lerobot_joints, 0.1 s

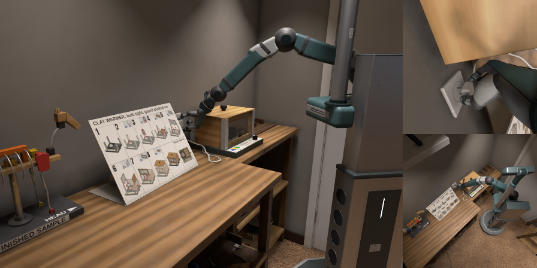R joints -71 62 74 2 171, 321 726 141, 23 95 -20, 6 -22 -97, 25, tips 13 22 123, 15 78 125, 6 46 63. Torso joints 778. Base. Camera -1062 800 471, 96 -12 -27, -12 -99 0
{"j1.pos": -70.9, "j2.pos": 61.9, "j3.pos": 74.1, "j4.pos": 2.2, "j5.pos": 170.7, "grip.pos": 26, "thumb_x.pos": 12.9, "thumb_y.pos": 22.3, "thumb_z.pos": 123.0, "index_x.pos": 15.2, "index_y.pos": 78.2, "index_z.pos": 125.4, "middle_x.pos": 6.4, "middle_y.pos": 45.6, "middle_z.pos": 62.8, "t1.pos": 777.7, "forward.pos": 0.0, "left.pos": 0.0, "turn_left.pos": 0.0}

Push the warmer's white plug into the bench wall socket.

{"j1.pos": -70.6, "j2.pos": 63.5, "j3.pos": 70.9, "j4.pos": 4.1, "j5.pos": 170.7, "grip.pos": 10, "thumb_x.pos": 21.0, "thumb_y.pos": 67.4, "thumb_z.pos": 102.3, "index_x.pos": 24.3, "index_y.pos": 21.3, "index_z.pos": 94.9, "middle_x.pos": 6.5, "middle_y.pos": 45.1, "middle_z.pos": 62.2, "t1.pos": 777.6, "forward.pos": 0.3, "left.pos": 0.0, "turn_left.pos": 0.0}
